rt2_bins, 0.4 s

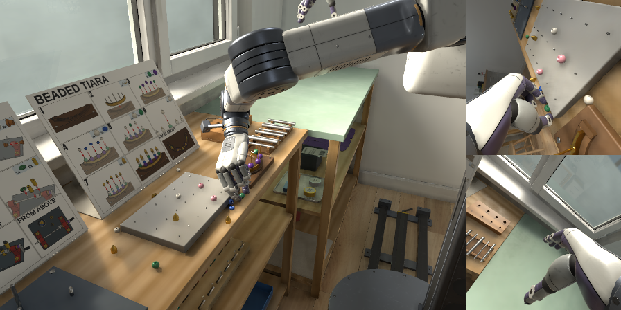R 431 -281 356, 0 0 -100, 100 0 0, 96, tips 15 -12 123, 21 106 124, 4 106 125, -13 107 122, -28 104 102. L 429 305 15, -44 1 -90, -3 -100 0, 10, tips 15 -29 124, 15 -65 125, 6 -44 74, -10 -40 66, -22 -39 59. Base. Camera 113 969 475, 41 -80 -44, -89 -45 -1

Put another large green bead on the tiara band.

0 128 128 128 128 128 128 0 128 128 128 128 128 128 128 128 128 128 128 128 128 128 128 128 128 128 128 128 128 248 128 124 128 128 132 128 128 128 128 128 128 128 128 128 128 128 128 128
